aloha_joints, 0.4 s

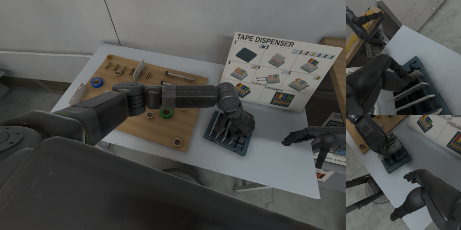R joints 48 70 -64 85 112 -79 -10, 333 -358 139, -71 27 -65, 68 53 -51, 96, tips 15 -12 123, 21 106 124, 4 106 125, -13 107 122, -28 104 102. L joints 52 6 -78 82 65 -57 -31, 368 -151 76, 8 0 -100, 13 99 1, 0, tips 16 -38 124, 24 -51 126, 7 -52 125, -11 -42 56, -22 -42 51. Torso joints 349. Base. Head 19 61. Camera 58 17 673, 45 16 -88, 32 -95 -1
[0.914, 0.099, -1.365, 1.437, 1.134, -0.990, -0.533, 0.00, 0.016, -0.038, 0.124, 0.024, -0.051, 0.126, 0.007, -0.052, 0.125, -0.011, -0.042, 0.056, -0.022, -0.042, 0.051, 0.835, 1.215, -1.112, 1.477, 1.950, -1.377, -0.171, 1.00, 0.015, -0.012, 0.123, 0.021, 0.106, 0.124, 0.004, 0.106, 0.125, -0.013, 0.107, 0.122, -0.028, 0.104, 0.102, 0.349, 0.000, 0.000, 0.000, 0.326, 1.062]

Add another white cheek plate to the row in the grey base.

[0.899, 0.096, -1.325, 1.366, 1.263, -0.993, -0.628, 0.00, 0.020, -0.056, 0.117, 0.023, -0.046, 0.124, 0.006, -0.046, 0.122, -0.011, -0.043, 0.056, -0.021, -0.041, 0.052, 0.835, 1.215, -1.112, 1.477, 1.951, -1.377, -0.172, 1.00, 0.015, -0.012, 0.123, 0.021, 0.106, 0.124, 0.004, 0.106, 0.125, -0.013, 0.107, 0.122, -0.028, 0.104, 0.102, 0.349, 0.000, 0.000, 0.000, 0.326, 1.061]
